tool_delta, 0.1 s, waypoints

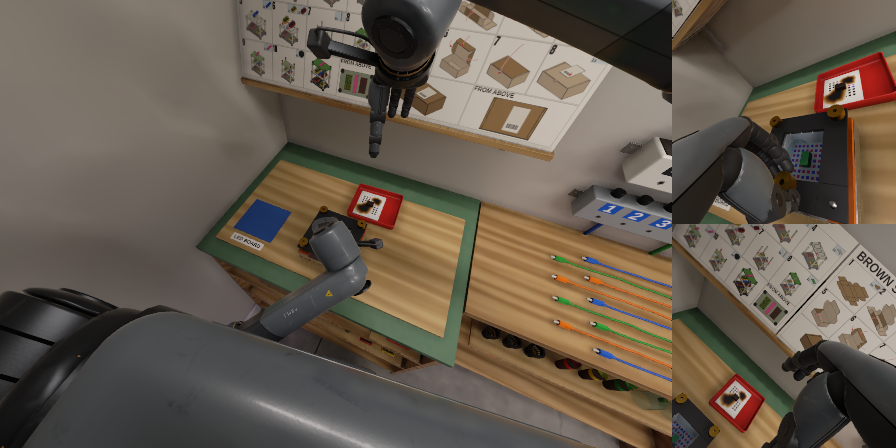R 78 259 377, 0 100 0, 28 0 96, 96, tips 17 -13 122, 29 106 123, 6 107 125, -18 107 121. L -10 578 320, 1 100 0, 23 0 -97, 18, tips 17 -30 123, 25 -64 124, 6 -66 124, -14 -43 56. Base. Head 16 56. Camera 712, 0 83 56, 100 0 0

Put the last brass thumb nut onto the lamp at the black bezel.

R500500500500500500500 L529525518501500486486t501485496i499506498m500509497r500500500 B500500500 E504499
